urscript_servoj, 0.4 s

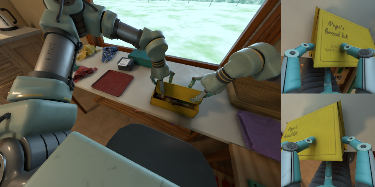R joints 93 38 -82 110 -120 98 -3, 504 -107 153, 19 25 -95, -67 -67 -31, 75, tips 0 -46 147, 40 26 147, -36 23 147. L joints 119 28 -119 109 -93 61 14, 503 65 153, 20 -25 -95, 69 -66 31, 74, tips 0 46 147, 40 -25 147, -36 -22 146. Torso joints 259. Base. Head 23 49. Camera 97 30 522, 61 26 -75, 39 -92 0
servoj([1.6194, 0.6679, -1.4226, 1.9240, -2.1020, 1.7034, -0.0485]) # right
rq_move(121) # right
set_thumb([0.000, -0.046, 0.147]) # right
set_index([0.040, 0.026, 0.147]) # right
set_middle([-0.036, 0.023, 0.147]) # right
servoj([2.0825, 0.4860, -2.0722, 1.9062, -1.6294, 1.0703, 0.2489]) # left
rq_move(122) # left
set_thumb([0.000, 0.046, 0.147]) # left
set_index([0.040, -0.025, 0.147]) # left
set_middle([-0.036, -0.022, 0.146]) # left
set_torso([0.259])
set_base([0.000, 0.000, 0.0000])
set_head([0.4012, 0.8483])

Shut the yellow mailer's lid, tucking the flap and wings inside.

servoj([1.5923, 0.6640, -1.5246, 2.1874, -2.4986, 1.6965, 0.3210]) # right
rq_move(145) # right
set_thumb([0.000, -0.044, 0.147]) # right
set_index([0.035, 0.019, 0.146]) # right
set_middle([-0.038, 0.022, 0.147]) # right
servoj([2.1256, 0.3829, -2.2047, 2.1532, -2.1932, 1.0298, 0.9305]) # left
rq_move(146) # left
set_thumb([0.000, 0.045, 0.147]) # left
set_index([0.035, -0.019, 0.146]) # left
set_middle([-0.039, -0.022, 0.146]) # left
set_torso([0.258])
set_head([0.3999, 0.8482])
